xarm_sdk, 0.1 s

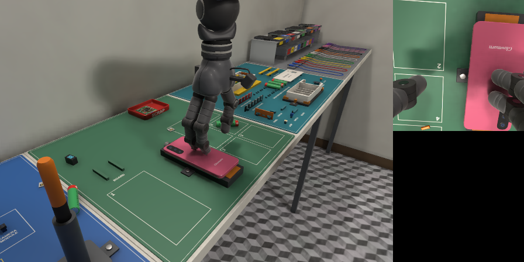R 691 -26 54, 0 -1 -100, -45 89 0, 80, tips 0 -52 177, 15 50 178, -15 50 178. Base. Camera 246 230 349, 79 -38 -49, -43 -90 1
arm.set_servo_cartesian([690.8, -26.4, 54.3, -179.7, -0.4, -153.0])
arm.set_gripper_position(445)
arm.move_thumb(0.0, -51.8, 176.6)
arm.move_index(15.2, 50.5, 178.1)
arm.move_middle(-15.2, 50.4, 178.0)
base.move(0.0, 0.0, 0.0)

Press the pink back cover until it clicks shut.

arm.set_servo_cartesian([690.4, -26.2, 54.3, -179.5, -0.2, -153.0])
arm.set_gripper_position(447)
arm.move_thumb(0.0, -52.1, 176.6)
arm.move_index(15.2, 50.2, 177.9)
arm.move_middle(-15.2, 50.2, 177.7)
